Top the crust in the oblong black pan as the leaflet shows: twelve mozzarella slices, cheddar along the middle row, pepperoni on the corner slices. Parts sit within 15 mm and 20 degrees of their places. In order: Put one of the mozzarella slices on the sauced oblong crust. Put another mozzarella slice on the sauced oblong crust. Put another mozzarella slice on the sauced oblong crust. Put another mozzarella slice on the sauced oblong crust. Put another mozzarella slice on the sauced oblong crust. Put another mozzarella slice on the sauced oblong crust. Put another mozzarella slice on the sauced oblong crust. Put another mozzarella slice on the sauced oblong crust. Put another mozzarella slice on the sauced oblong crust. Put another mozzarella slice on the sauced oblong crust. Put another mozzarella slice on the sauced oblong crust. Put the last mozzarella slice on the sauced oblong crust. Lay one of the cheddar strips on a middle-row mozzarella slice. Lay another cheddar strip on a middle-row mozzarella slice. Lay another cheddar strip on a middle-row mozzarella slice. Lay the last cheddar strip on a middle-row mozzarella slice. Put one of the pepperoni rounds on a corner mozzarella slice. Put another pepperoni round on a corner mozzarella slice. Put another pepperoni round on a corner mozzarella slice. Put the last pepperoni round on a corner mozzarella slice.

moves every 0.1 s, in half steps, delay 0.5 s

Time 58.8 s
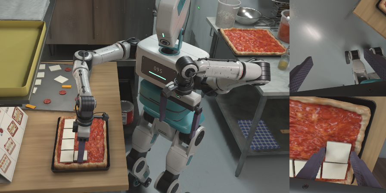C536 R448765500487599488512490401071e441693582 L544701482500600500422500563128e615649505

R499470504
R495468530
R491478562501502498496
R486486586
R482496603503502497500
R476500609505502497500e451492593
R473500610505502497500e458492596
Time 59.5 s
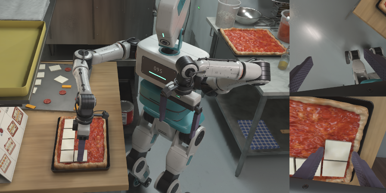C536 R448761501488599488512490401071e440692582 L544701482500600500422500563128e615649505

R469500608504504495500e464498602
R465502607
R460502606505502497500
R457500604505502497500
R452500601505504497500
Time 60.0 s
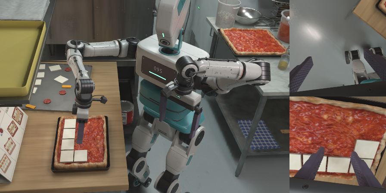C536 R443758524489599489511491401067e427689603 L544701482500600500422500563128e615649504

R447500600
R444502597503502497500
R440502593504502495500e518506592
R435500589505502497500
R431500586504504498500
